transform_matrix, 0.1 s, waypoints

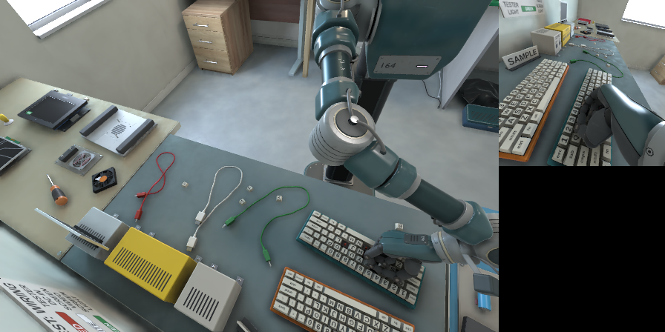R 561 3 21, 41 -22 -89, -37 -93 5, 0, tips 19 39 103, 19 53 106, 6 43 72, -10 40 64, -21 39 58. Base. Camera 726 -189 629, -55 -23 -80, -24 96 -12
matrix: 0.833 -0.373 0.409 0.561 -0.309 -0.926 -0.215 0.003 0.460 0.053 -0.887 0.021; gripper: 0.000; thumb: 0.019 0.039 0.103; index: 0.019 0.053 0.106; middle: 0.006 0.043 0.072; ring: -0.010 0.040 0.064; little: -0.021 0.039 0.058
base: 0.000 0.000 0.000

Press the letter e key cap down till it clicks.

matrix: 0.833 -0.372 0.410 0.559 -0.314 -0.927 -0.203 0.003 0.455 0.040 -0.889 0.009; thumb: 0.017 0.037 0.107; index: 0.018 0.057 0.108; middle: 0.006 0.043 0.074; ring: -0.010 0.040 0.065; little: -0.021 0.039 0.059
base: 0.000 -0.001 -0.001
